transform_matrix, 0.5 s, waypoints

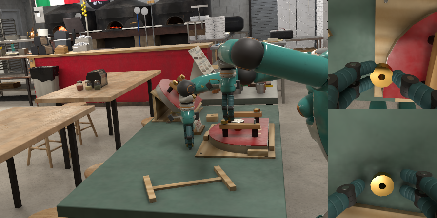R 619 -17 10, 0 0 -100, 23 -97 0, 44, tips 0 -31 145, 12 31 147, -12 30 147. L 438 80 154, 0 0 -100, -2 -100 0, 19, tips 0 20 145, 12 -16 146, -12 -17 146. Base. Camera 285 1494 522, 27 -94 -22, -96 -26 -8
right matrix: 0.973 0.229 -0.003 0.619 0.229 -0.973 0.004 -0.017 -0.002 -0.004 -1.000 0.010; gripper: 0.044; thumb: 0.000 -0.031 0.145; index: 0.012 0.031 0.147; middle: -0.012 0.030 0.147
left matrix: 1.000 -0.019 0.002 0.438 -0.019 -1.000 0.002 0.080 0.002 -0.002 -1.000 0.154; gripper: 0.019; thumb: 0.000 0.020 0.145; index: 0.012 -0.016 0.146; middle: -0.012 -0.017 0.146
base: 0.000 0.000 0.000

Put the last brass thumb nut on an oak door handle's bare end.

right matrix: 0.973 0.229 0.001 0.619 0.229 -0.973 -0.003 -0.017 0.000 0.004 -1.000 0.011; gripper: 0.025; thumb: 0.000 -0.021 0.145; index: 0.012 0.021 0.146; middle: -0.012 0.019 0.147
left matrix: 1.000 -0.019 0.002 0.438 -0.019 -1.000 0.002 0.080 0.002 -0.002 -1.000 0.155; gripper: 0.005; thumb: 0.000 0.000 0.136; index: 0.012 -0.001 0.140; middle: -0.012 0.000 0.140
